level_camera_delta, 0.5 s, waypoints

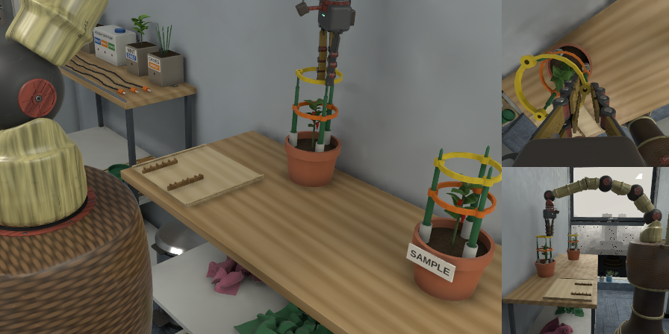R 204 389 1311, 0 100 3, 21 2 -98, 17. Camera 1501, 1 44 90, 100 -3 0

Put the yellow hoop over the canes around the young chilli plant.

R495548497497501500483
